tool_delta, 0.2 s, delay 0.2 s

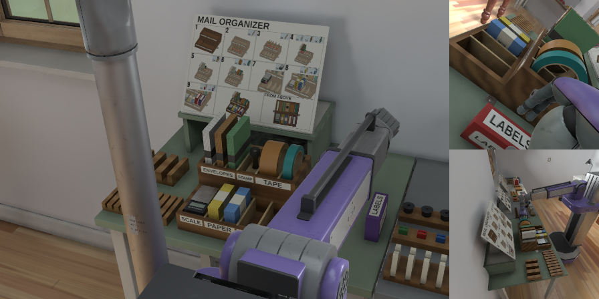R 216 941 1254, 0 100 0, -90 0 45, 45, tips 15 17 122, 24 78 123, 6 78 123, -9 31 78, -18 32 70. Base. Camera 1822, -4 54 84, 100 7 0

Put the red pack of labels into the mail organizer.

R500500517500500500501t500500500i500501500m500500500r500499499l500500501 B500500500
